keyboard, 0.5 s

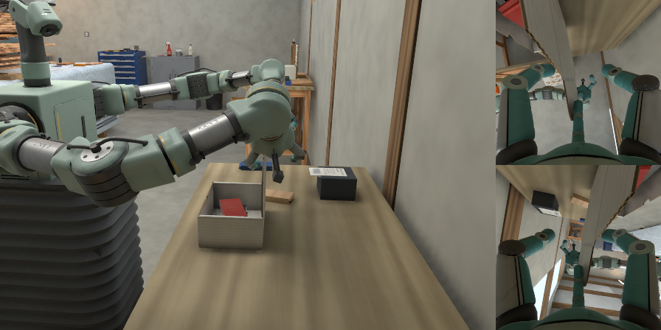R 61 255 876, 11 55 83, -92 -25 29, 79, tips 0 -48 147, 41 24 147, -41 24 147. L 75 255 1080, 0 55 -83, 95 25 16, 80, tips 0 48 146, 41 -24 147, -41 -24 147. Base. Camera 503, 0 31 95, 100 -1 0

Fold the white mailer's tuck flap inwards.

R> a17 f2 w14 k12 q14 l19 L> a18 f2 s11 i9 e14 l21
